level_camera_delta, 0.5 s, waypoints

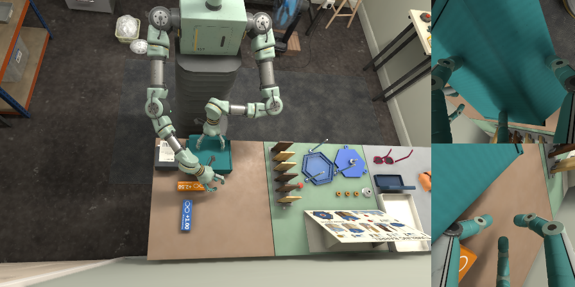R 190 1242 292, 67 72 -21, 27 -49 -83, 37, tips 0 -27 146, 23 14 146, -23 14 146. L 145 1221 500, 1 92 -40, -4 40 91, 131, tips 0 75 146, 63 -36 147, -64 -37 147. Base. Camera 1304, 13 92 38, 99 -14 0

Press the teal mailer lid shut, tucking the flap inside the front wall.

R500500500500500500501t500500499i500501500m500500500 L500500518500499500511t500509501i508495500m493496500 B500500500
